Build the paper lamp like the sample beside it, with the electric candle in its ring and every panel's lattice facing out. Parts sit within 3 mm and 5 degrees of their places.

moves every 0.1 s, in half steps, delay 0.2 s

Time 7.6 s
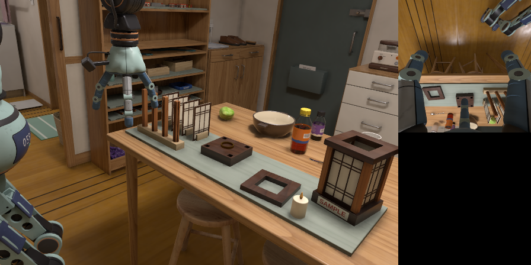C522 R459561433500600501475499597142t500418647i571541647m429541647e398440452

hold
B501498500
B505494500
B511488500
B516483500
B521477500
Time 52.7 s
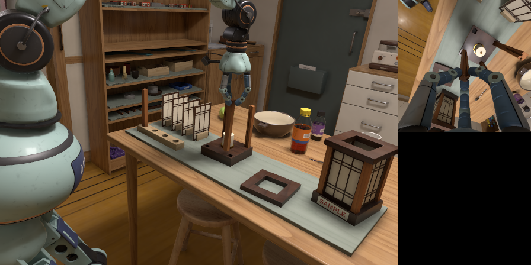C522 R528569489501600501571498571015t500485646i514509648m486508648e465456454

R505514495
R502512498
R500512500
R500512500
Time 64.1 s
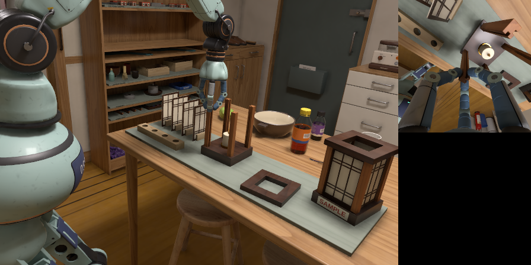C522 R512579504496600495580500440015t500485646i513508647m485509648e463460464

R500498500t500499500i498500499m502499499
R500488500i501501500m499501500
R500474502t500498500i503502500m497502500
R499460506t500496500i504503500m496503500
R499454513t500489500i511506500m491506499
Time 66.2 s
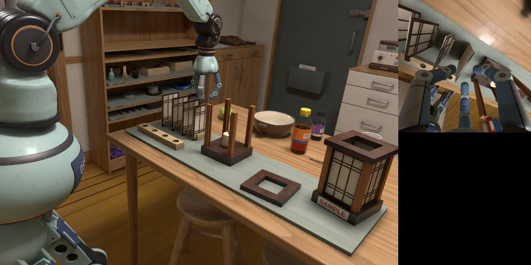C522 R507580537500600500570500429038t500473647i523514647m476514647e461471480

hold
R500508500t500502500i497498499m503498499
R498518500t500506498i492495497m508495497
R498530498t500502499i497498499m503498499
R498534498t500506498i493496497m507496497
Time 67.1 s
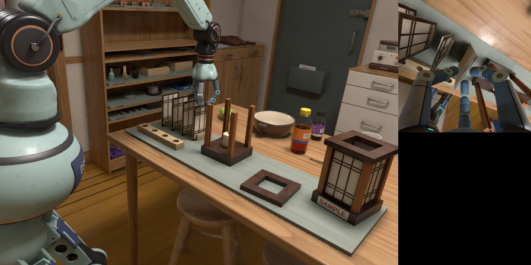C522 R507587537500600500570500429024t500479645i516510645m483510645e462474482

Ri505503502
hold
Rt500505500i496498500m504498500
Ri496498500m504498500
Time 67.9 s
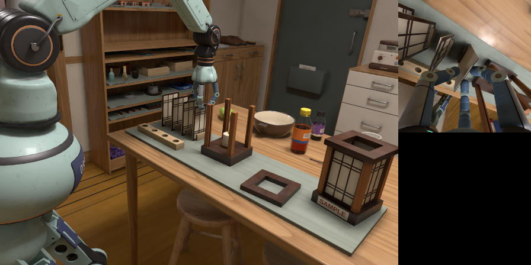C522 R507589537500600500570500429023t500481646i517510646m483510646e463475482

Rt500505500i496498500m504497500
Rt500505500i496498500m504497500
Rt500505500i496497500m504497500
Rt500505500i496497500m504497500
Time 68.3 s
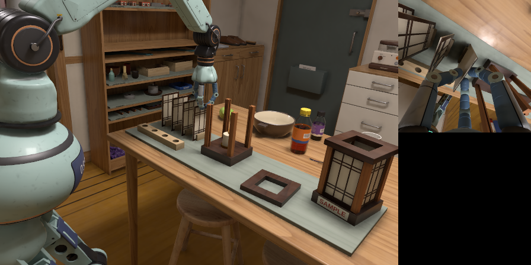C522 R507589537500600500570500429012t500488647i513508647m488507647e463475482

Rt500499500i496497500m500500499
Rt500499499i495497499m499500499
Ri494496499
Rt500506498i497497498m505497499
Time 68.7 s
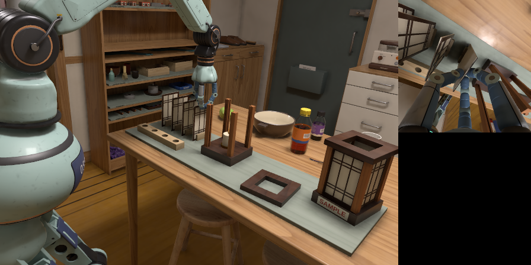C522 R507589537500600500570500429007t500489647i509506647m490506647e463475482

Rt500511496i494495495m510494496
Rt500515493i490492492m515492492
Ri489491492m512492493
Rt500512494m509491493
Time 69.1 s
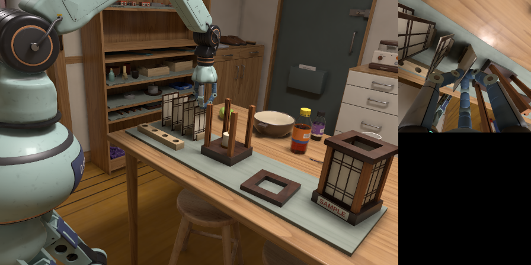C522 R507589537500600500570500429002t500490647i506505646m493505646e463475482

R500498500t500511494
R500486500i490490492
R500470500
R500448498
R500426498
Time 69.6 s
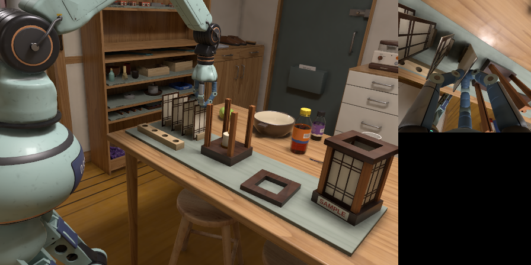C522 R507587537500600500570500429001t500491647i506505646m494505645e462474482

R503400495500498500500
R508386490500498502500i491490493m508490494
R516382478500498502500
R524384468500498502500
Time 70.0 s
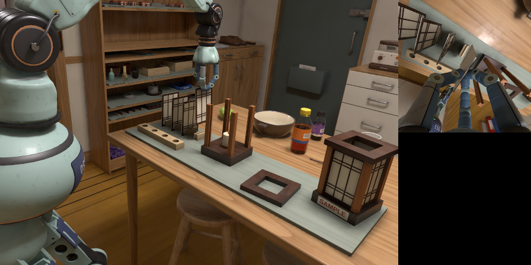C522 R507569537500600501571500430000t500491647i506505646m494505645e459466478

R534400456500498502500
R543414444500496502500
R554436427
R562456415500498502500i492490494m507490494
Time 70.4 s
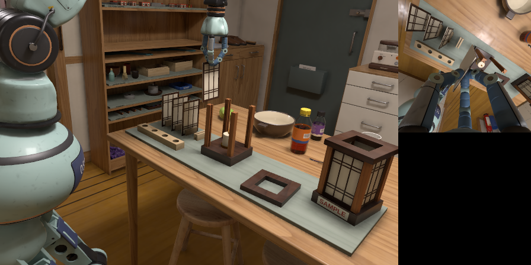C522 R513545529499600502572502431000t500490647i506504646m494504645e456457469

R570474408500498502500
R574486405500498502500
R567500412500498502500
R557510423
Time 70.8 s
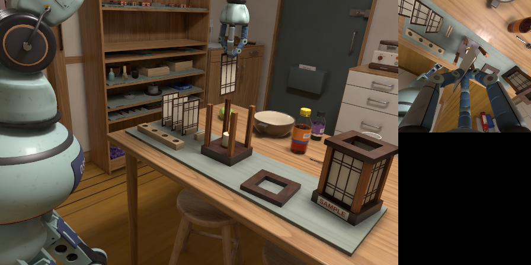C522 R525537513498600503574503432001t500490647i506504646m494504645e459454460

R536518449500498500500
R519522474
R507516492i493490494m506490494
hold
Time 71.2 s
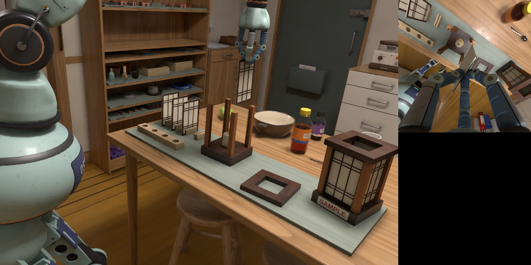C522 R538539497497600504575505434001t500490647i506504646m494504645e465457454

R500500500
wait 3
Rt501513493i494490494m505490494
hold
hold
R502504502500502502500
R504506501503502505500
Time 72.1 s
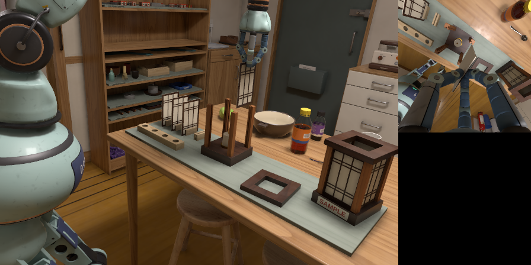C522 R539540496497600503575504434001t500490647i506504646m494504645e466457454

R504510501
R502512500
R498512500500502500500
R498510500
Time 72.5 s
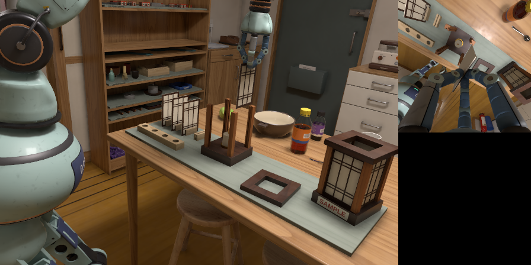C522 R539541496495600505574507433001t500490647i506504646m494504645e468459454

R500510502
R502512502
R500514500
R500516500
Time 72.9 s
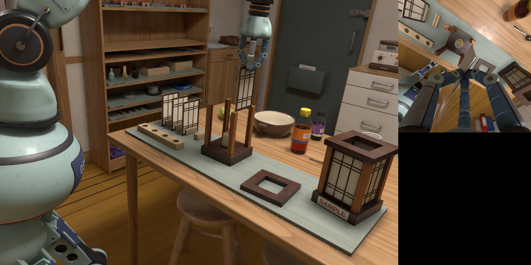C522 R539544496495600505573507432001t500490647i506504646m494504645e468459454

R500510500t501513493m504490495
hold
hold
R500512498
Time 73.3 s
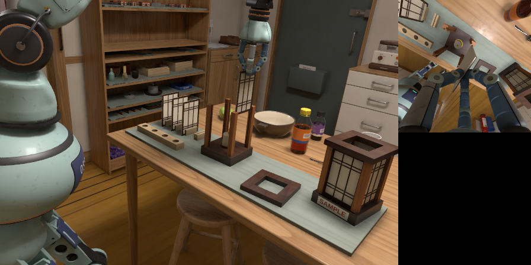C522 R539547496495600505573507432001t500490647i506504646m493504645e469460454

R500528498
R500548500
R500564500502498500500
R500574500
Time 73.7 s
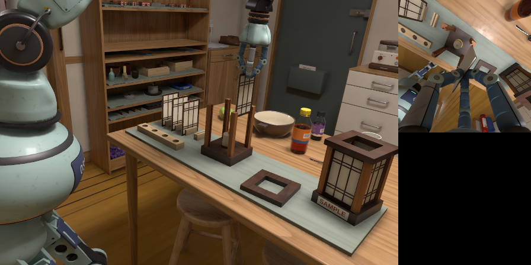C522 R539550496495600505573507432001t500490647i506504646m493504645e469461455

R500576500500500500500
R500578500
R500576500
R500566500
